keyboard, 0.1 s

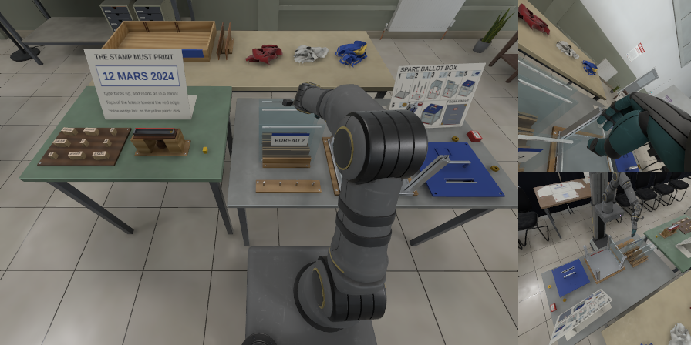R 213 503 589, 21 96 19, 56 -27 79, 24, tips 13 21 105, 18 58 106, 3 57 106. Base. Head 0 56. Camera 819, 0 83 56, 100 0 0

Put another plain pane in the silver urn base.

> a11 f1 w1 k2 q3 l2 x1
